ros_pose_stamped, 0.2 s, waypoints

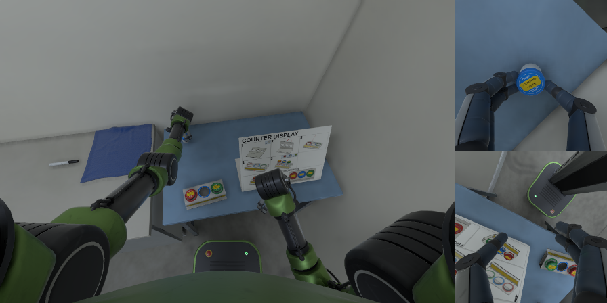R 308 -168 188, -13 2 -99, -69 71 11, 78, tips 0 -48 146, 12 47 147, -12 47 147. L 725 248 46, 0 1 -100, 80 59 0, 39, tips 0 29 146, 12 -28 147, -12 -26 147. Base. Camera 102 0 910, 51 0 -86, 0 -100 0
right_pose: {position: {x: 0.3083, y: -0.1682, z: 0.1885}, orientation: {x: 0.376, y: -0.924, z: -0.036, w: 0.057}}
right_gripper: {position: 0.0777}
right_thumb: {thumb_x: 0.0000, thumb_y: -0.0477, thumb_z: 0.1457}
right_index: {index_x: 0.0115, index_y: 0.0470, index_z: 0.1468}
right_middle: {middle_x: -0.0115, middle_y: 0.0472, middle_z: 0.1471}
left_pose: {position: {x: 0.7249, y: 0.2476, z: 0.0459}, orientation: {x: -0.451, y: -0.893, z: -0.003, w: 0.001}}
left_gripper: {position: 0.0391}
left_thumb: {thumb_x: 0.0000, thumb_y: 0.0287, thumb_z: 0.1455}
left_index: {index_x: 0.0115, index_y: -0.0285, index_z: 0.1470}
left_middle: {middle_x: -0.0115, middle_y: -0.0264, middle_z: 0.1469}
base: {forward: 0.0000, left: 0.0000, turn_left: 0.000}

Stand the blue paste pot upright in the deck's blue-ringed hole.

right_pose: {position: {x: 0.3079, y: -0.1681, z: 0.1886}, orientation: {x: 0.376, y: -0.924, z: -0.036, w: 0.056}}
right_gripper: {position: 0.0779}
right_thumb: {thumb_x: 0.0000, thumb_y: -0.0477, thumb_z: 0.1456}
right_index: {index_x: 0.0115, index_y: 0.0466, index_z: 0.1468}
right_middle: {middle_x: -0.0115, middle_y: 0.0475, middle_z: 0.1471}
left_pose: {position: {x: 0.7176, y: 0.2443, z: 0.0639}, orientation: {x: -0.447, y: -0.895, z: 0.001, w: -0.002}}
left_gripper: {position: 0.0241}
left_thumb: {thumb_x: 0.0000, thumb_y: 0.0183, thumb_z: 0.1427}
left_index: {index_x: 0.0115, index_y: -0.0198, index_z: 0.1450}
left_middle: {middle_x: -0.0115, middle_y: -0.0204, middle_z: 0.1449}
base: {forward: -0.0001, left: -0.0002, turn_left: -0.001}
